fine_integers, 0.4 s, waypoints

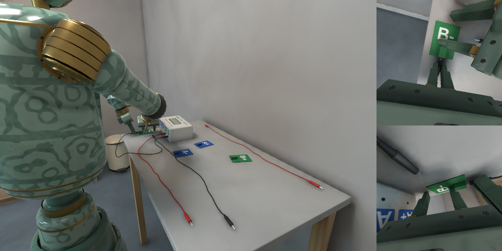R 506 233 18, 35 58 -73, -86 51 0, 49. L 424 266 18, 30 -9 -95, -32 -95 -1, 9. Base. Camera -81 -712 400, 65 69 -32, 72 -70 -3
50562,23313,1822,-12200,21253,4738,4871,42394,26598,1791,30196,-4903,4922,853,0,0,0

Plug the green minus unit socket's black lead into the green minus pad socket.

50161,23459,1205,-12281,21319,4598,4948,43916,26113,1746,30112,-4856,5163,0,-2,3,3
